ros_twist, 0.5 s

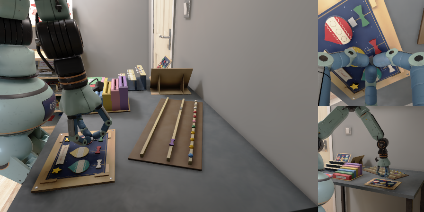R 264 -387 46, 12 0 -99, 54 -84 6, 8, tips 0 -12 133, 11 6 133, -10 5 133. Base. Camera 349 -848 336, 18 90 -40, 98 -19 2

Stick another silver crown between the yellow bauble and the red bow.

twist: {linear: {x: -0.007, y: -0.004, z: -0.019}, angular: {x: 0.01, y: -0.01, z: -0.06}}
gripper: {position: 0.000}
thumb: {thumb_x: 0.000, thumb_y: -0.002, thumb_z: 0.002}
index: {index_x: 0.003, index_y: 0.001, index_z: 0.003}
middle: {middle_x: -0.003, middle_y: 0.001, middle_z: 0.003}
cmd_vel: {linear: {x: 0.000, y: 0.000}, angular: {z: 0.000}}
